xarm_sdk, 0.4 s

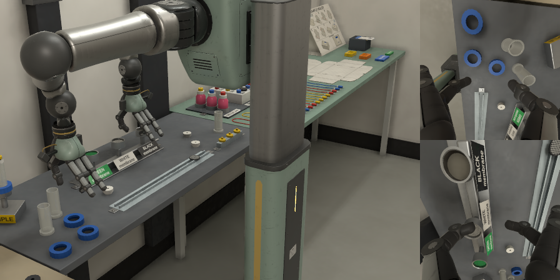R 454 -28 118, 0 1 -100, -100 0 0, 49, tips 0 -34 130, 23 102 129, 0 33 132, -23 100 131. L 315 398 137, 0 0 -100, 100 1 0, 66, tips 0 42 141, 23 -103 129, 0 -41 142, -23 -100 131. Base. Camera -738 1305 806, 51 -77 -38, -84 -55 -1
right.set_servo_cartesian([454.5, -28.1, 118.2, -179.9, 0.4, -90.2])
right.set_gripper_position(332)
right.move_thumb(0.0, -34.3, 130.3)
right.move_index(23.0, 102.2, 129.5)
right.move_middle(0.0, 32.7, 131.9)
right.move_ring(-23.0, 100.4, 131.1)
left.set_servo_cartesian([315.0, 398.1, 136.7, -179.9, -0.1, 90.3])
left.set_gripper_position(445)
left.move_thumb(0.0, 42.2, 140.7)
left.move_index(23.0, -102.8, 129.0)
left.move_middle(0.0, -41.5, 142.3)
left.move_ring(-23.0, -100.4, 131.2)
base.move(0.0, 0.0, 0.0)

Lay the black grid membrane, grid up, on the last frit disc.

right.set_servo_cartesian([378.8, -87.1, 89.0, -180.1, 0.4, -90.2])
right.set_gripper_position(338)
right.move_thumb(0.0, -35.0, 130.1)
right.move_index(23.0, 102.2, 130.0)
right.move_middle(0.0, 33.0, 132.0)
right.move_ring(-23.0, 102.4, 129.0)
left.set_servo_cartesian([315.2, 398.3, 137.2, -179.9, -0.1, 90.3])
left.set_gripper_position(447)
left.move_thumb(0.0, 42.8, 140.8)
left.move_index(23.0, -102.2, 128.9)
left.move_middle(0.0, -41.3, 142.4)
left.move_ring(-23.0, -103.6, 127.9)
base.move(0.1, -0.1, 0.0)
